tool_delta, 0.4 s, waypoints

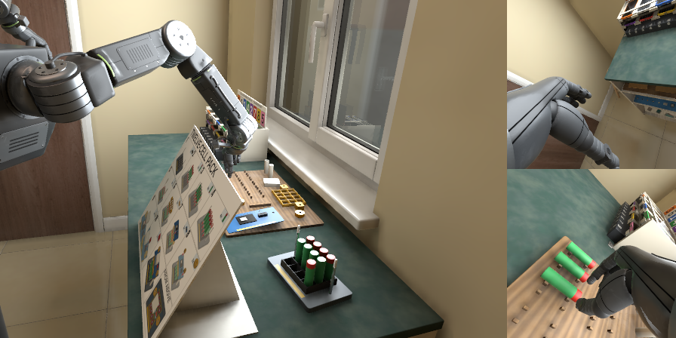R -58 450 1068, 0 100 0, -31 0 95, 14, tips 12 20 105, 12 58 106, 6 36 62, -8 34 55, -18 33 50. L -676 153 1161, 0 100 0, -28 0 -96, 81, tips 13 10 103, 18 -89 104, 3 -90 105, -11 -90 102, -24 -88 86. Base. Camera 500, 2 38 93, 100 -6 0

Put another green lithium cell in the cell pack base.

R499501528499500500499t500500500i500501500m500500500r500500500l501499500 L500500500500500500500 B500500500
